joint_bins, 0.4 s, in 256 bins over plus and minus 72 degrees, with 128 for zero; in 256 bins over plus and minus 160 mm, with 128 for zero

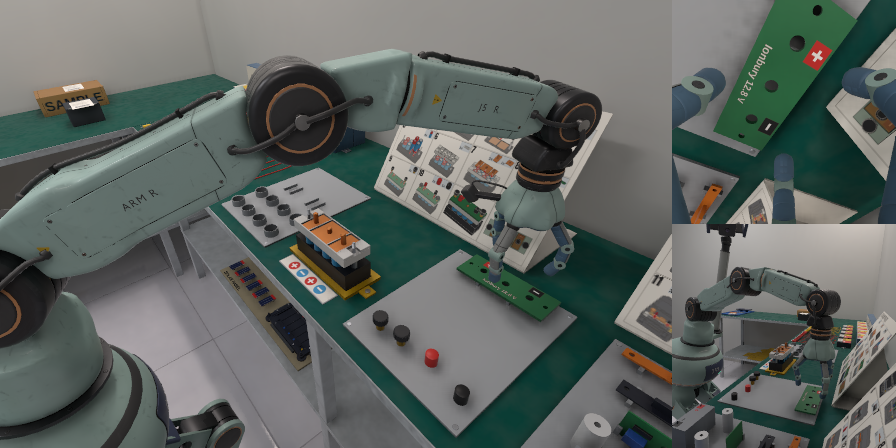R joints 24 52 42 5 76 -25, 597 -273 58, -1 1 -100, 100 -1 -1, 93, tips 0 -54 146, 47 27 146, -47 27 147. Torso joints 178. Base. Camera 73 -491 490, 48 67 -57, 79 -62 -5

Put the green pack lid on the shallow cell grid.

128 131 125 128 129 129 166 128 128 128 128 128 128 128 128 128 128 128 128 128
